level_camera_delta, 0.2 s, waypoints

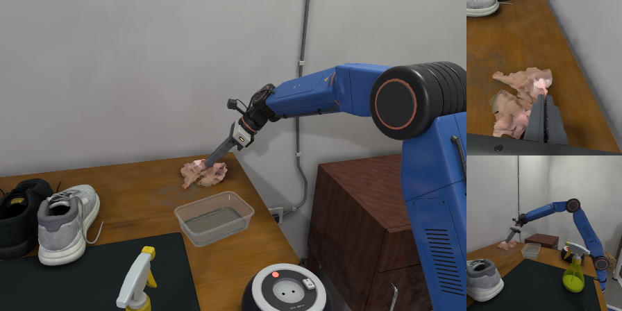R -67 530 999, -67 74 4, 7 1 100, 3. Camera 562, 1 45 89, 100 -1 0

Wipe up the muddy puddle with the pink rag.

R513461515500499500502
